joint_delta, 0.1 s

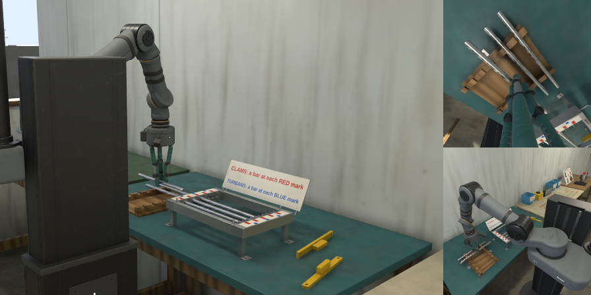R joints 57 17 56 103 -7 24 -80, 248 -496 80, 0 -1 -100, 1 -100 1, 19. Torso joints 871. Base. Camera -1214 573 580, 72 -67 -20, -68 -73 2

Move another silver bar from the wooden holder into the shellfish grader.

R528509433539493537451491 B500500500
